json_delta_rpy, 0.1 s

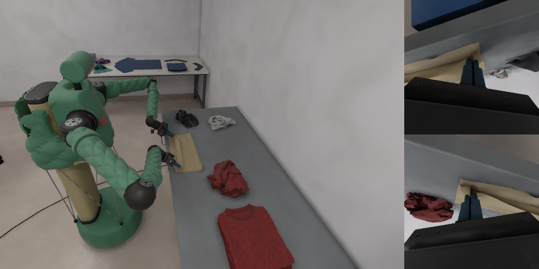R 599 -214 828, 72 1 -70, -34 88 -34, 2. L 586 146 828, 72 1 -70, 33 88 35, 2. Base. Camera 492 -1208 1814, 20 79 -58, 98 -21 5

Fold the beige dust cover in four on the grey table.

{"right": {"grip": 0.23}, "left": {"position": {"x": 0.1, "y": -0.1, "z": 0.4}, "rotation": {"roll": 0.1, "pitch": 0.4, "yaw": 0.0}, "grip": 0.24}}
